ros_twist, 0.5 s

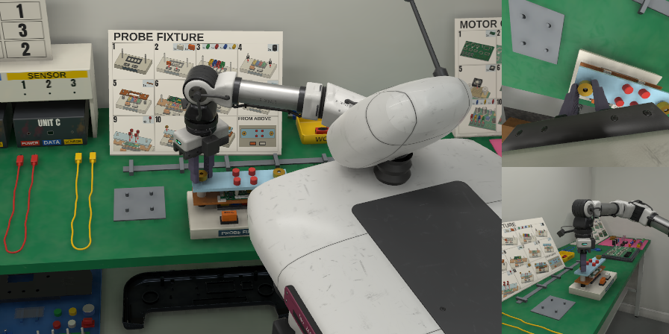R 725 100 113, 0 0 -100, 27 -96 0, 25. Camera -642 568 1205, 74 -32 -60, -37 -93 3

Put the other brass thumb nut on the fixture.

twist: {linear: {x: 0.000, y: 0.000, z: 0.000}, angular: {x: 0.00, y: 0.00, z: -0.89}}
gripper: {position: 0.021}
